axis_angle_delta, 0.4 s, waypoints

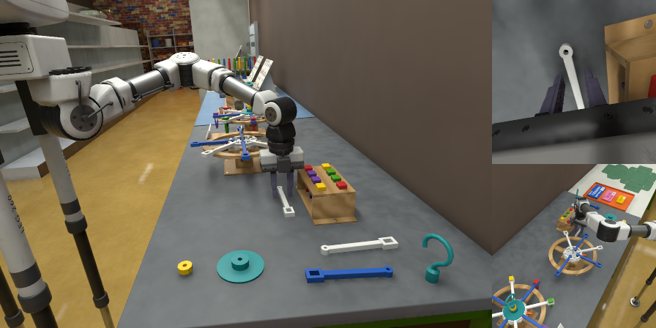R 733 -62 17, 1 1 -100, 99 -14 1, 30. Base. Camera 497 -791 402, 18 92 -36, 98 -21 -6

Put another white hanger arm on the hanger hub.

rotation: -0.20 0.98 -0.03 0.2; gripper: 0.0
base: 0.0 0.0 0.0
